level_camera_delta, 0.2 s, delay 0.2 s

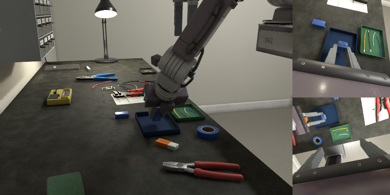R 120 68 873, 0 100 0, -20 0 98, 110. L 32 297 764, -14 71 69, 98 0 20, 25. Camera 344, 0 31 95, 100 1 0

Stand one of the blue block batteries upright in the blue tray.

R500500500500500500500 L499515505500500500475
